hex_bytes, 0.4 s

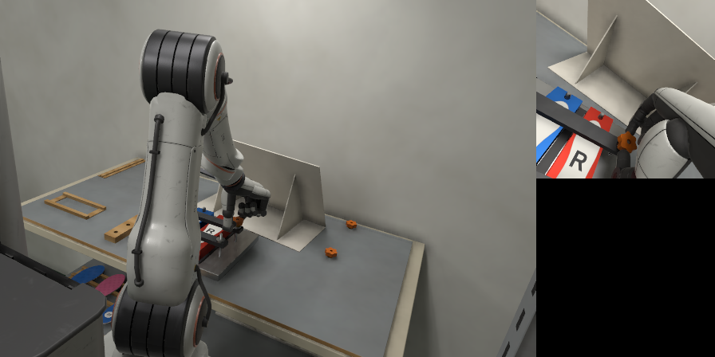R -21 596 1029, 1 100 4, 49 -4 87, 13, tips 23 42 154, 25 91 155, 9 61 97, -13 57 86, -30 57 78. Base. Camera 683, 4 39 92, 99 -11 0

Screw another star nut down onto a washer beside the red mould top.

8008008008047F38F7FFF8008008008008008008008017CD80380B7D07EF8177CC800800800
